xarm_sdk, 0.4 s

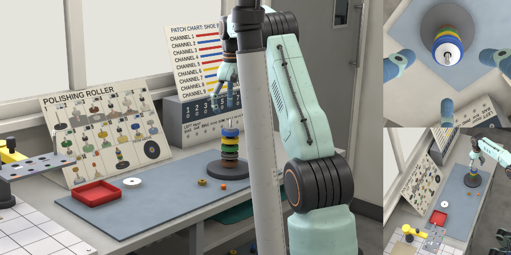R 489 -246 1027, 0 0 -100, 94 35 0, 82, tips 0 -49 147, 43 24 147, -42 24 147. Base. Camera -673 877 1457, 74 -61 -29, -64 -77 0
arm.set_servo_cartesian([489.4, -245.8, 1026.8, -179.9, -0.1, 110.2])
arm.set_gripper_position(489)
arm.move_thumb(0.0, -48.8, 146.5)
arm.move_index(42.5, 24.5, 146.5)
arm.move_middle(-42.2, 24.4, 146.6)
base.move(0.0, 0.0, 0.0)

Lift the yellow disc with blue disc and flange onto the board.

arm.set_servo_cartesian([491.0, -243.7, 968.2, -179.8, -0.1, 110.2])
arm.set_gripper_position(398)
arm.move_thumb(0.0, -40.0, 146.6)
arm.move_index(35.8, 20.1, 146.5)
arm.move_middle(-34.9, 20.4, 146.7)
base.move(0.1, -0.1, 0.0)
